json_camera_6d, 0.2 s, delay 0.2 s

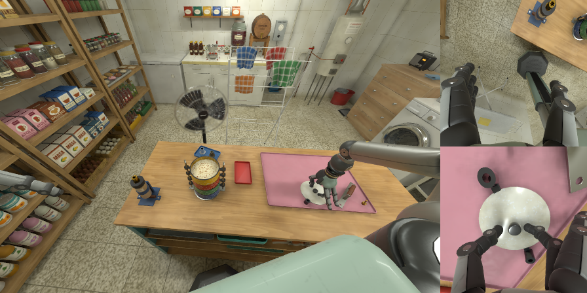R 516 232 789, 0 71 71, 36 66 -66, 36, tips 0 -28 145, 23 101 131, 0 26 147, -23 102 130. L -450 116 317, 0 71 71, 96 -20 20, 126, tips 0 76 145, 23 -74 147, 0 -74 147, -23 -74 147. Base. Head -16 45. Camera 754, 0 -70 -71
{"right": {"position": [0.516, 0.232, 0.789], "rotation": [0.933, -0.253, 0.255, 0.359, 0.660, -0.660], "gripper": 0.036, "thumb": [0.000, -0.028, 0.145], "index": [0.023, 0.101, 0.131], "middle": [0.000, 0.026, 0.147], "ring": [-0.023, 0.102, 0.130]}, "left": {"position": [-0.450, 0.116, 0.317], "rotation": [-0.277, -0.680, 0.679, 0.961, -0.197, 0.195], "gripper": 0.126, "thumb": [0.000, 0.076, 0.145], "index": [0.023, -0.074, 0.147], "middle": [0.000, -0.074, 0.147], "ring": [-0.023, -0.074, 0.147]}, "base": [0.000, 0.000, 0.000], "head": [-0.281, 0.786]}

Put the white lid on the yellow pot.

{"right": {"position": [0.516, 0.233, 0.789], "rotation": [0.934, -0.253, 0.253, 0.358, 0.661, -0.660], "gripper": 0.032, "thumb": [0.000, -0.026, 0.145], "index": [0.023, 0.103, 0.128], "middle": [0.000, 0.022, 0.147], "ring": [-0.023, 0.103, 0.129]}, "left": {"position": [-0.450, 0.116, 0.318], "rotation": [-0.277, -0.680, 0.679, 0.961, -0.197, 0.195], "gripper": 0.126, "thumb": [0.000, 0.076, 0.145], "index": [0.023, -0.074, 0.147], "middle": [0.000, -0.074, 0.147], "ring": [-0.023, -0.074, 0.147]}, "base": [0.000, 0.000, 0.000], "head": [-0.280, 0.786]}
